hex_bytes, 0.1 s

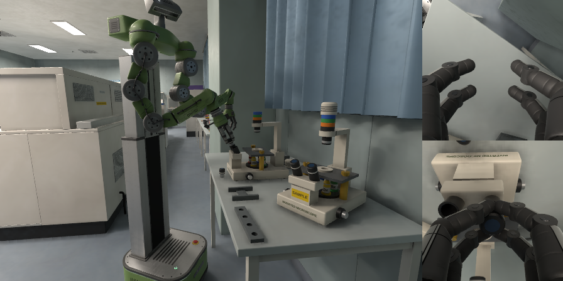R 96 203 1178, 43 90 5, -11 0 99, 0, tips 20 -4 144, 18 9 145, -18 6 145, -18 -8 146. L 133 203 1679, 0 100 0, 79 0 62, 42, tips 19 29 146, 18 -29 146, -18 -29 146, -18 29 147. Base. Camera 1195, 0 17 99, 100 2 0

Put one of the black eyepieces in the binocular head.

800800820800800800FFF800800800800800800800800800800800800800800800800800800AB3800800800800800800800800800800800800800800800
